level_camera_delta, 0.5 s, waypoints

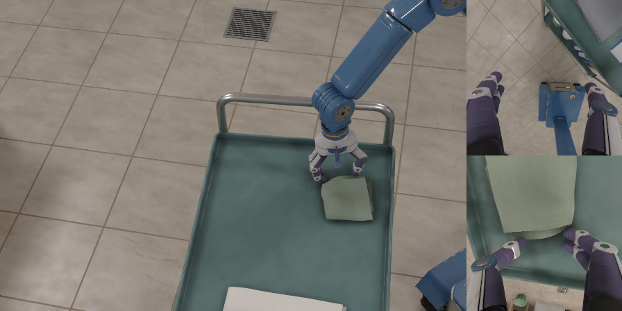R 140 1428 1126, 8 100 0, -100 8 -2, 59, tips 0 -39 146, 12 37 147, -12 37 147. L 348 1435 607, 0 100 0, -53 0 85, 126, tips 0 75 145, 12 -74 147, -12 -74 147. Camera 2261, -6 77 64, 100 7 0

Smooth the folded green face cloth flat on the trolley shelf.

R503504500499501501510t500494500i500504500m500504500 L500500500500500500500
